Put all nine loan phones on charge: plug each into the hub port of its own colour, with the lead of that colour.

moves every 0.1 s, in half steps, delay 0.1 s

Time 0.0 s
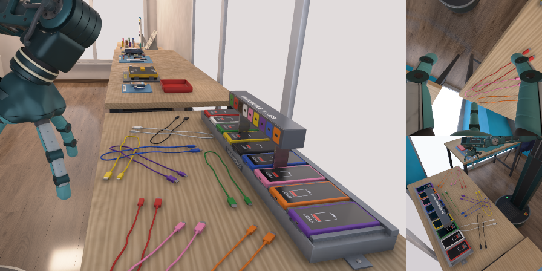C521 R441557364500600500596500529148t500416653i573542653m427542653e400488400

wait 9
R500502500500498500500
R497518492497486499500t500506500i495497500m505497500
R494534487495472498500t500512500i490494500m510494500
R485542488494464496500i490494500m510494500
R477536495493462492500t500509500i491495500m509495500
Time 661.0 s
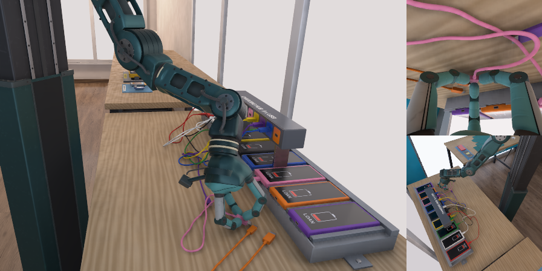C521 R531597389537593494560481577013t500482637i516509637m493504637e468516439

Rt500504498i495497497m503498496
Rt500505498i494497497
Rm503498497
Rt500506497i493496496
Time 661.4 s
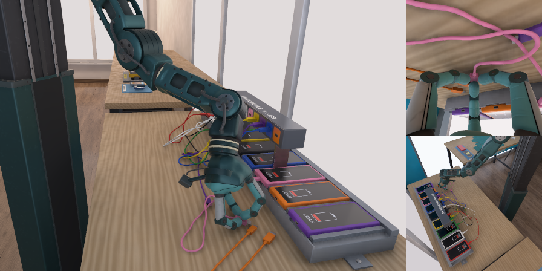C521 R530597389537593494560481577009t500483637i515509637m496502634e468516439

Rt500504497i494497496
Rt500501499i498499499m499500500
Rt500499500i501500500m498501501
Rt500498500i501501500m497502501
Rt500497500i502501500m497502501
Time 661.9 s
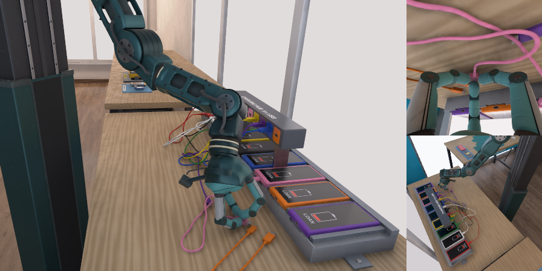C521 R530597389537593494560481577009t500482637i515509637m497502633e468516439

Rt500497500i503502500m497502501
Rt500496500i504502500m495503501
Rt500499500i502501500m490506502
Rt500501500i499500500m490506502
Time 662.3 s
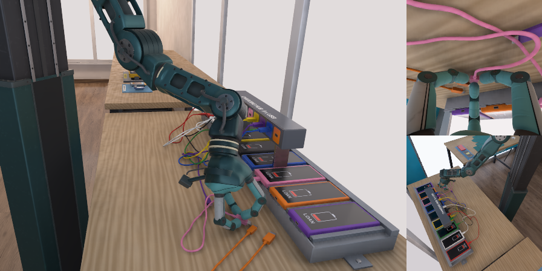C521 R530597389537593494560481577018t500478637i519511637m493504634e468516439

Rm492505502
hold
hold
R500500500501500502500
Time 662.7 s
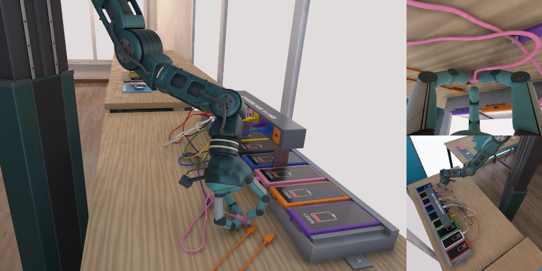C521 R530597389537593494560481577023t500480637i518510637m483510636e468516439

R500500500502502506500
R500498500502504512500
R498498501503504516500
R498498501503502516500
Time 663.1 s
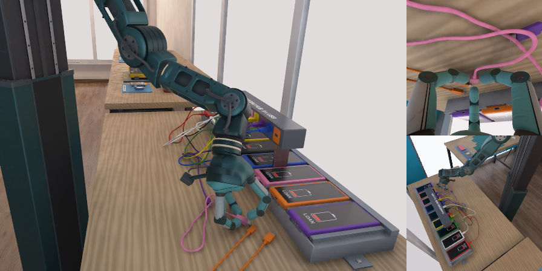C521 R530597389530595495563484576023t500480637i517510637m483510636e472512437

R498498501503502509500
hold
hold
hold
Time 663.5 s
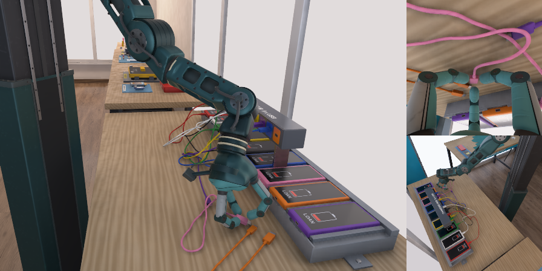C521 R530596390526596496564485575023t500480637i517510637m483510636e475510436

R500498500500502500500t500506499i495497499m504498500
R500498500500504500500
Ri495497500m504498500
Rt500499499i500500499m504498500
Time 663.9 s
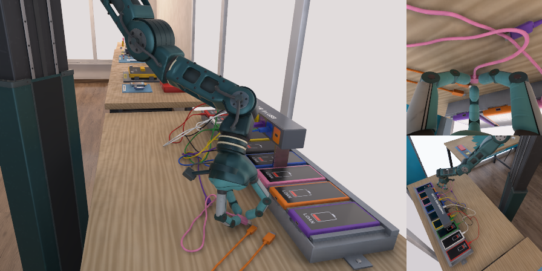C521 R530596390526596496566485574017t500483637i516509637m487508636e475510436

Rt500499499i500500499m504498500
Rm504498500
Rm504497500
Rm504498500
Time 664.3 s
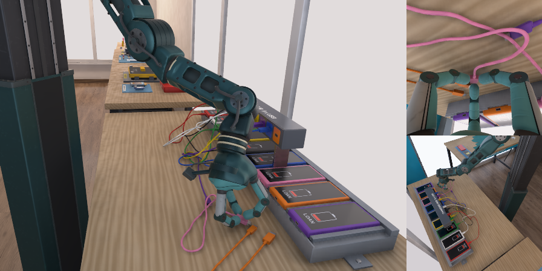C521 R530596390526596496566485574015t500482636i516509637m491505636e475510436

Rm504497500
Rm504497500
Rt500504497i494497496m504498496
Rt500507496i491495494m507496493
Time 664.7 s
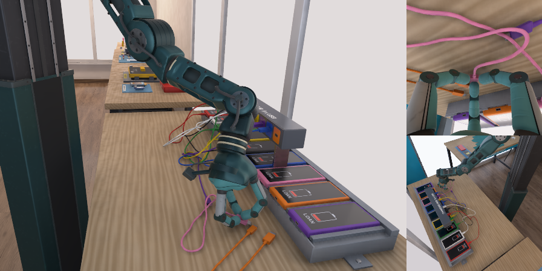C521 R530596390526596496566485574011t500482636i515509636m495503636e475510436

Rt500504497i494497496m503499496
Rt500506497i493496496m502499498
Ri492495495m501500500
Rt500507497
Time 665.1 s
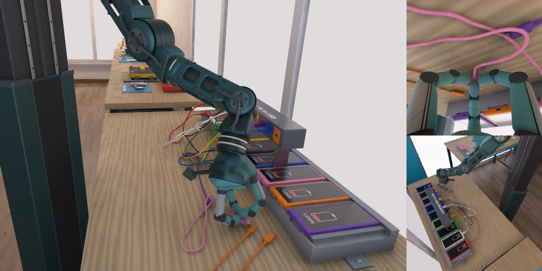C521 R530596390526596496566485574008t500483636i515509636m499501632e475510436

R500496500t500507496i491495494m502499499
R496478501496496495500i490494494
R493456505494492489500t500508495i489494493m502499498
R486434515496486489500i488493492m502499498
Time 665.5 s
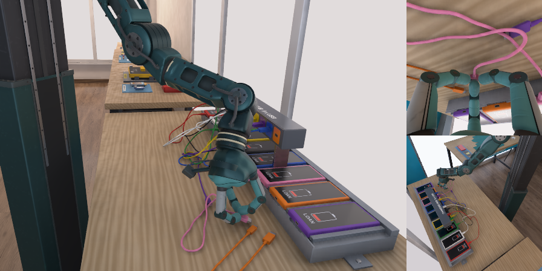C521 R529592390529595495563485576007t500483637i515509637m500500631e469515439

R483418525498480488500t500509494m503499498
R480410533499476490500i487493491
R482406538499472492500t500510493i487492490m502499498
R494408542500472494500i486492490m502499499
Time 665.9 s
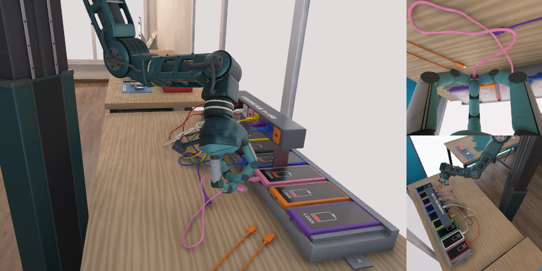C521 R526573396537593499549482585009t500483637i515509637m503498629e457523446

R506414549502474493500t500511492i485492489m502499498
R525424555502476495500
R539436556502478499500t500512492i484491488m502499499
R549446557500482500500
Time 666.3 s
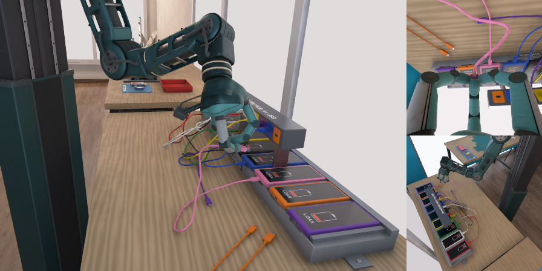C521 R530557407539592506533480592010t500483637i515509637m505497627e458523449

R556454557500486500500t500513491i483490487m502499499
R558466550501490502500
R558478539501492502500
R554492528t500513490i482490486m501499499
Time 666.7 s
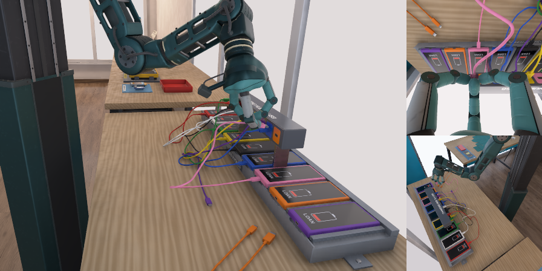C521 R541550418538592509525481595011t500483637i515509637m506496626e467519450

R551500518
R544504512
R537506508
R523504505
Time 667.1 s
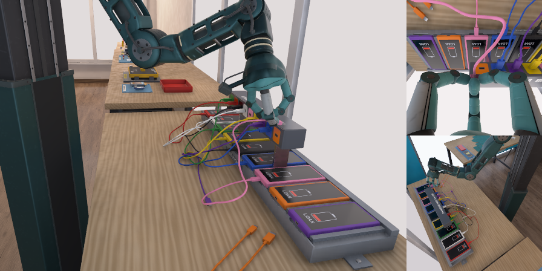C521 R551551421537592509525481595012t500483637i515509637m507496626e474515450

R510502503
hold
hold
hold
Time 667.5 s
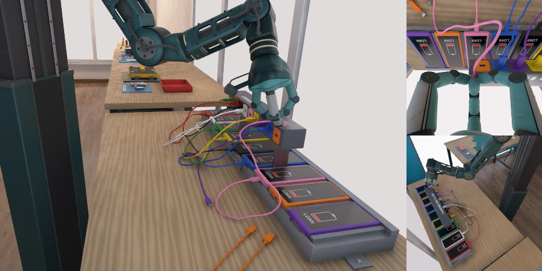C521 R552551421538592509525481595012t500483637i515509637m507496626e475515451

hold
hold
hold
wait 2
R504504501499496503500t500512491i484491488m498501501
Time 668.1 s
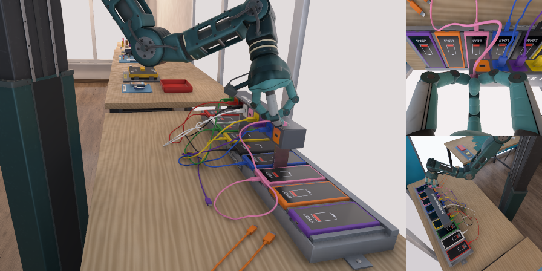C521 R552551421538592509525481595012t500483637i515509637m507496626e475515451

R510508503498494507500t500509493i488494491m495503504
R514510504498496507500t500507495i490495494m493504506
R511510502498498505500t500505496i492496495m493504506
R507510502t500504497i494497496m494503505
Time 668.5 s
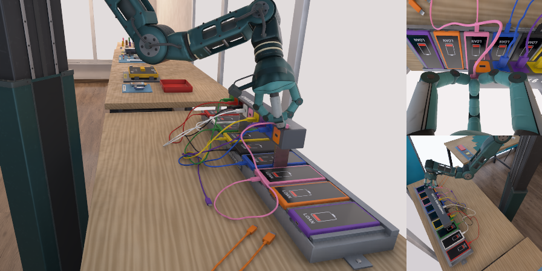C521 R554553422534594509523483596007t500483637i515509637m501499631e477513451

R503510501499500503500i495498497m495503503
R500508500t500503498i496498497m496502502
R500508500500500500500i496499498
R500512500501500497500t500502498i497499498
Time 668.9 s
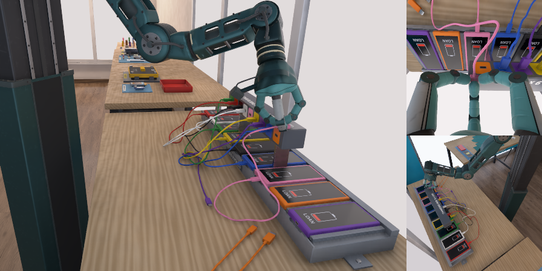C521 R555554422533594508523484596009t500483636i515509637m497502633e478513451

R500514500t500502499i497499498m498501502
R502516499501500497500i497499498m497502503
R502520499i497499499m497502504
R500520500502500499500t500501500i497499499
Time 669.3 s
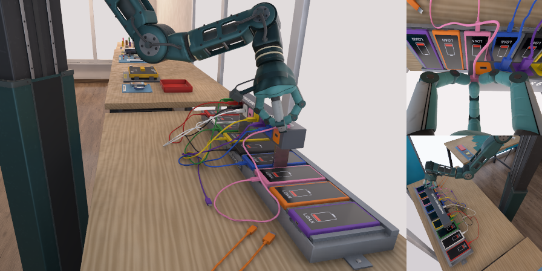C521 R555555422535593509522483596009t500483636i516509636m497502630e477513451

R500520500i497499499m496502506
Ri497500499
Ri497500499
Ri497500499
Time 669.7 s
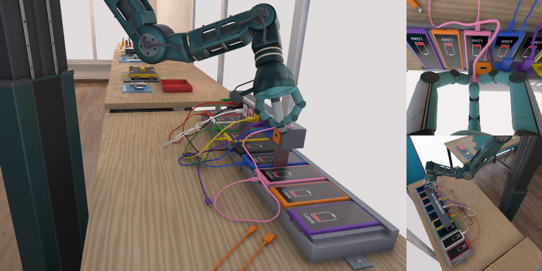C521 R555555422536593509522482596009t500483636i515509636m497502630e477513451

Ri497500499
Ri497500499
Ri497500499
Ri497500499
R500520500
R500522500
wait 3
Rt500503499i496498498m499500505
Rt500505497i492496495m502499502
Rt500507496i490494494m505497501
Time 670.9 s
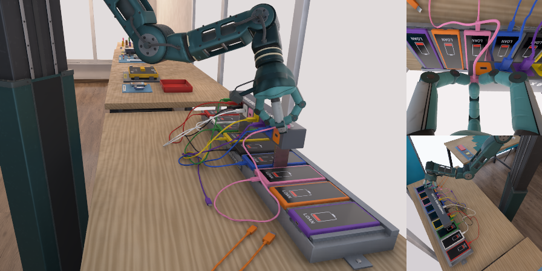C521 R555555422536593509522482596009t500484636i515509636m497502630e477513451

hold
R498518501m503499502
R500516500m499501505
R500508500500500500500m496502507
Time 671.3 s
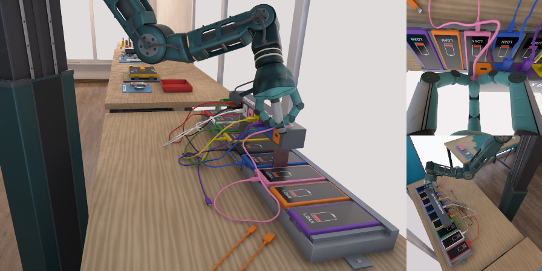C521 R555555422536593509522482596007t500485635i514508635m503498626e477513451

R500502500501500497500
R500496500
R497490499501500497500t500507496i491494493
R493486498i491493492
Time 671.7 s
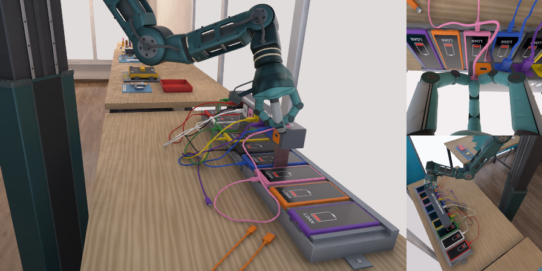C521 R555555422536593510522481596007t500484636i514508637m503499628e476514451

R491486499501500496500t500509495i489492492m497502506
R494490500i489492492
Ri489492492
Ri489491491
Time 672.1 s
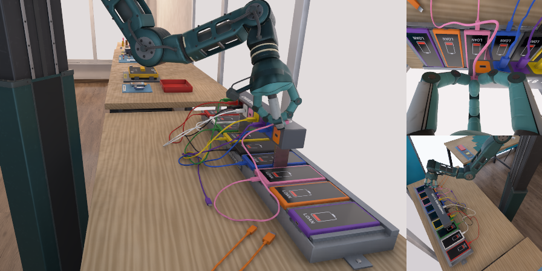C521 R553552422539592510521481596007t500485637i514508637m503498628e474515451

Ri489491490
Ri490491490
Ri490491490
R493500498501502497500t500515488i482487482m503498500
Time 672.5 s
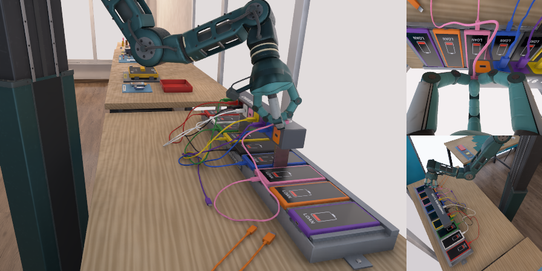C521 R553552421539592510521481596007t500485637i514508637m503498629e474515451

R478504493504502492500t500521481i474482471m511493491
R467508490507504489500t500524478i472481466m514492488
R464510489508504487500t501524478i471480465m511494492
R469514490506504487500t500523482i471481469m508495492
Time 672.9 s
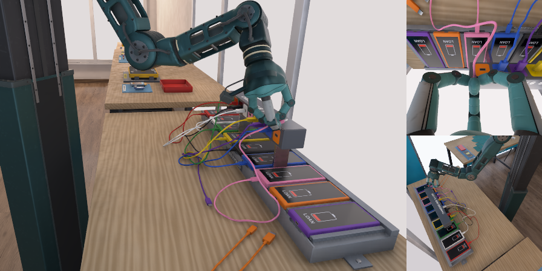C521 R549553420544589512522476595013t500487634i514508636m513492620e467519450

R474526492505502490500i471481468m504498497
R484536497502500489500i471481468m502499499
R493540498502500487500i471481468m500500502
R500540500504500486500i471481468
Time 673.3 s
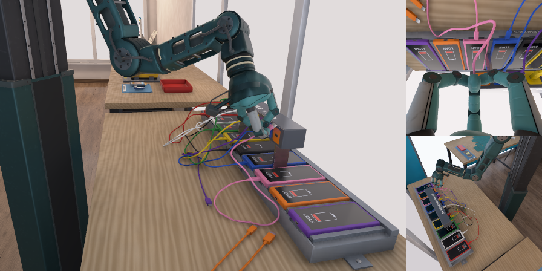C521 R545559419552584514521472594017t500487635i514508636m518489617e459523452

R502538499504500486500i471481468
R504538501505500483500i471481468m500500499
R507536502504500480500i471481467
R508536504504502480500i471481467m500500499
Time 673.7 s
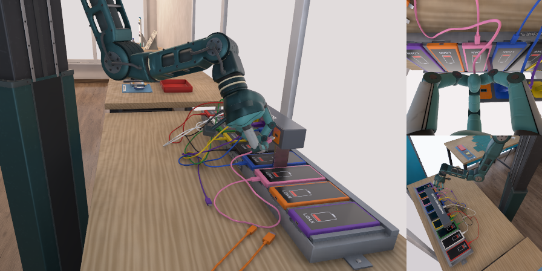C521 R546567419561578517517467593017t500487635i514508636m518490618e453525453

R510532503504502482500i471481467m500500501
R507522502504500486500i471481467
R503510501i470481467
Ri470481467m500500499
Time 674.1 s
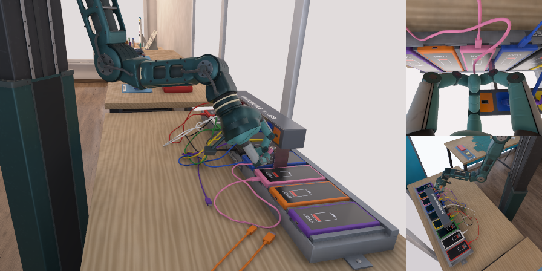C521 R548572420569570518513463592016t500487635i514508636m518490618e450526454

Ri470482467
R500500500
R504502501499500498500
R509506501501496496500i470482467m499500501
R511506502501496496500
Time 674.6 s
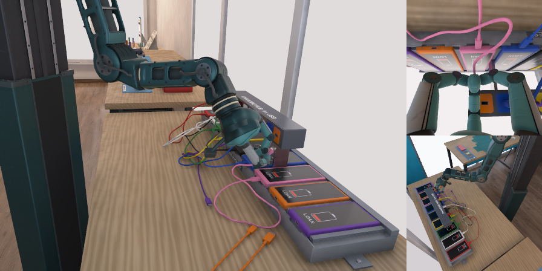C521 R548572420570569518513463592017t500487635i514508636m518490617e450526454

R513504502
R514500504
R510494503
R503492501
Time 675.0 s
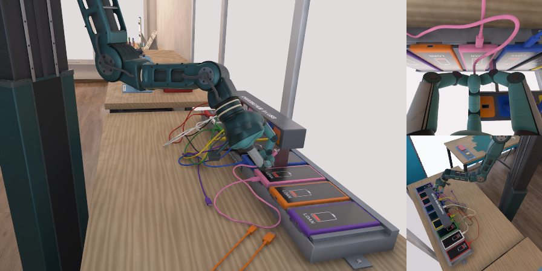C521 R551573420571568520511462592016t500487635i514508636m518490618e452526453

R499490498
R499486498
R502484499
R504484501t501522482i470482465
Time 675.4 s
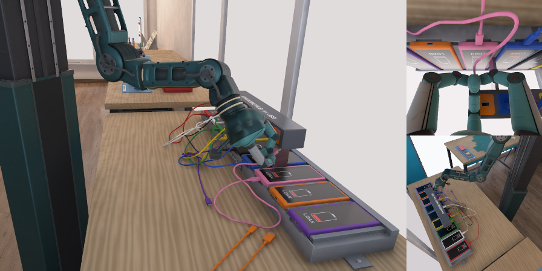C521 R550572420570568520511462592016t500487636i514508637m518490618e452526453

R504484501
R502484499
R489498498t500524479i469482467m502499499
R482496496501500502500
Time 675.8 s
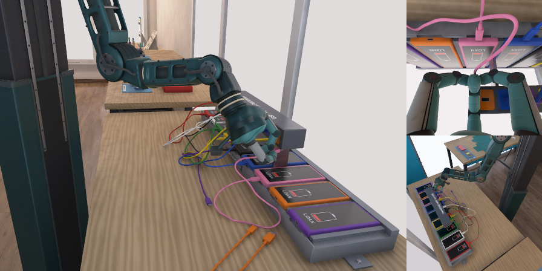C521 R551570420571568520511462592016t500487636i514508637m517490618e452526453

R473486497498500507500
R475474502495498517500
R481468513492498526500
R490464518492500532500
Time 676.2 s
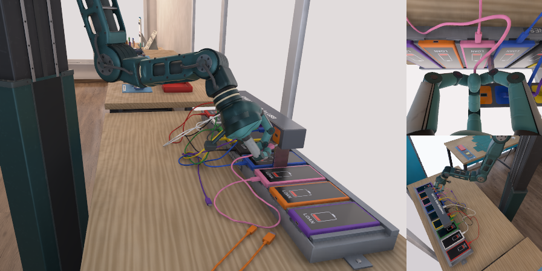C521 R546567420565574518513465593017t500488636i515508637m519489617e452526454

R492464520491500535500
R489464529492500530500
R480466545495500523500
R475474562498500513500
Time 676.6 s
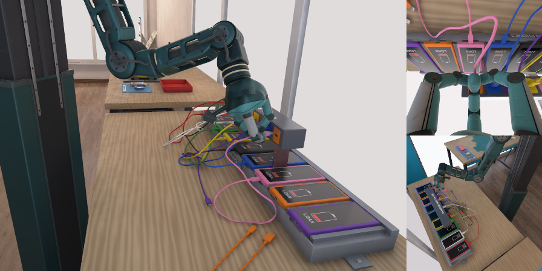C521 R543559425547587513520475595017t500488636i515508637m519489617e459523455

R475488574
R478496582
R479500586
R481500585
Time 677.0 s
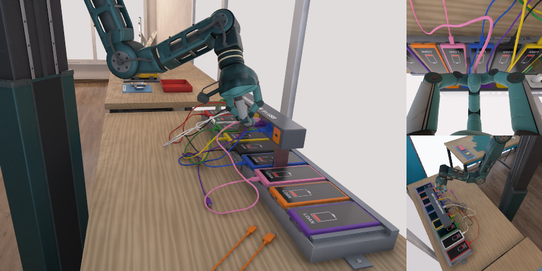C521 R538557441544589512521476595017t500488636i515508637m519489617e455525461

R482502581
R485504571
R490510556
R495516546
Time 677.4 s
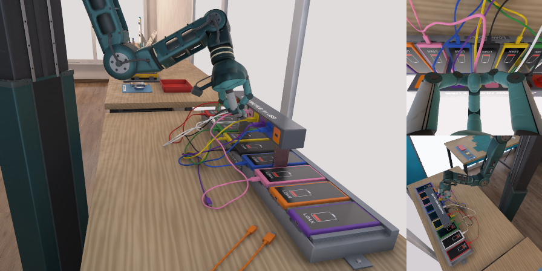C521 R535557457544589512521476595017t500488636i515508637m519489617e452527465

R496520537
R497516527
R499510515
hold
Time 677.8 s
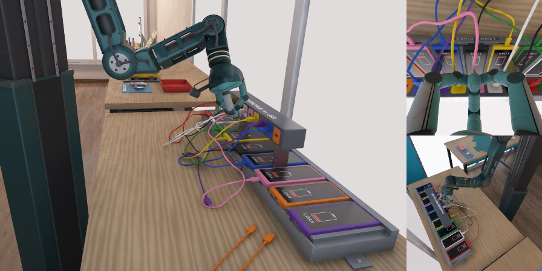C521 R534561464544589513521476595017t500488636i515508637m519489617e450527467

hold
R500500500
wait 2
R502502499504502505500
R506506500508506510500
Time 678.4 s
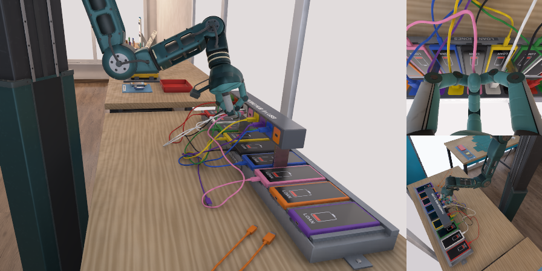C521 R534561465543589513521476595017t500488636i515508637m519489617e451527467

R508508499512510511500
R509508501511510507500
R507504502507506502500
R504502501
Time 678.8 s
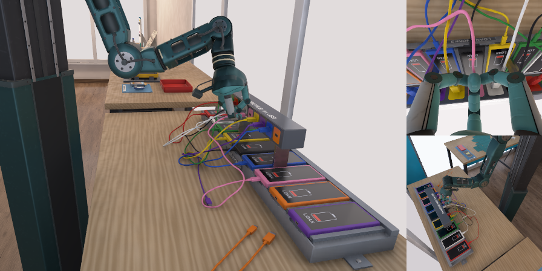C521 R535563465539590517529470591017t500488636i515508637m519489617e455525466

hold
hold
R503500501
R504498501502502499500
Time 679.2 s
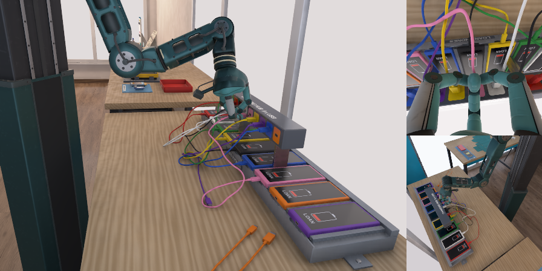C521 R536563465539590517529470591017t500488636i515508637m519489617e455525466

R504498501
R504500501
hold
R503500501
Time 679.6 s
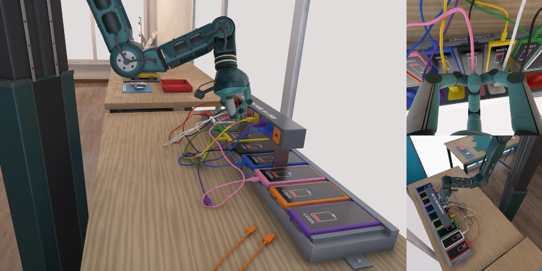C521 R537563465540590518530469590017t500488636i515508637m519489617e456525466

R504498501
R504500501
R504500501
R505500502
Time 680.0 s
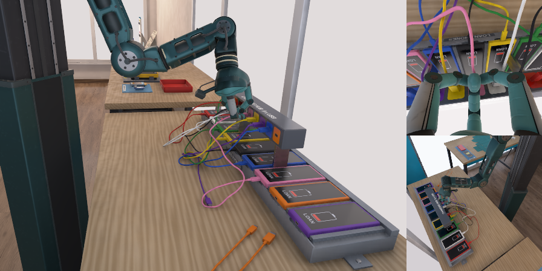C521 R537563465540590518530469590017t500488636i515508637m519489617e457525466

R507500502
hold
hold
hold
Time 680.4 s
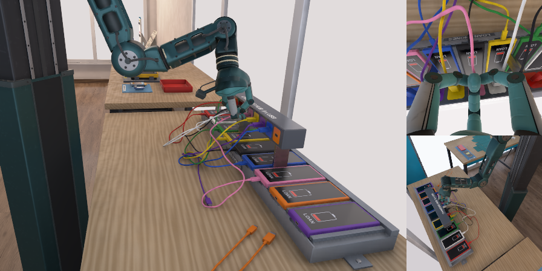C521 R537563465540590518530469590017t500488636i515508637m519489617e457525466

R509498501
R511498502
R514498504499500498500
R516498503501500496500
R514498504
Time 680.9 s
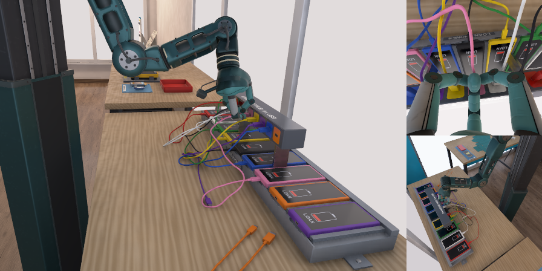C521 R538563465540590518530469590018t500488636i515508637m519489617e458525466

hold
hold
R517498505
R521498505
